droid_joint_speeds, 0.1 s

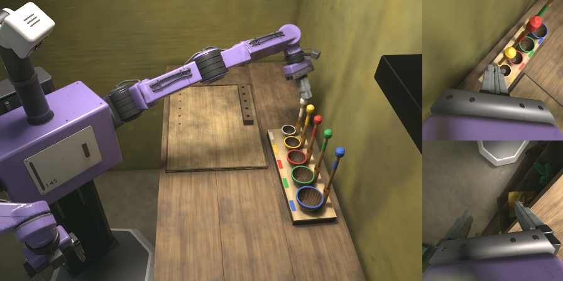R joints 158 40 38 133 -30 -76 81, 353 -164 181, 0 0 -100, 0 100 0, 94. L joints 127 44 -80 48 115 -105 114, 380 784 233, 58 -7 -81, -14 -99 -2, 4. Torso joints 696. Base. Camera 930 -194 1058, -52 49 -70, 68 73 0

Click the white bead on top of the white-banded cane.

[0.00, 0.00, 0.00, 0.00, 0.00, 0.00, 0.00, 0.00, 0.13, 0.01, -0.08, -0.07, -0.04, -0.09, 0.11, 0.93, 0.000, 0.000, 0.000, 0.00]
